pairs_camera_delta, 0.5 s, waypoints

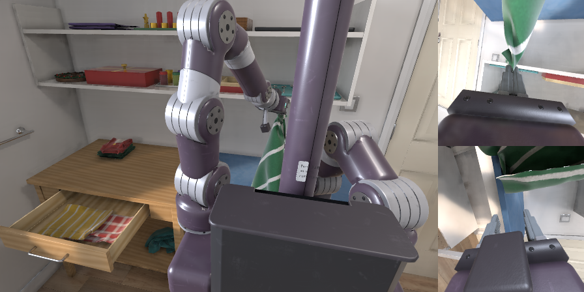R 303 316 969, 1 -20 98, 1 -98 -20, 53. L 221 -126 862, 51 12 85, -81 -25 52, 3. Base. Camera 1537, 1 -91 -42

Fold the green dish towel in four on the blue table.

R: position x=+0 y=+0 z=+0 rotation rx=-0.1 ry=+0.0 rz=+0.0 | L: position x=+21 y=-5 z=+68 rotation rx=+0.3 ry=-1.9 rz=+0.8 grip=-3 | base forward=+0 left=+0 turn_left=+0.0
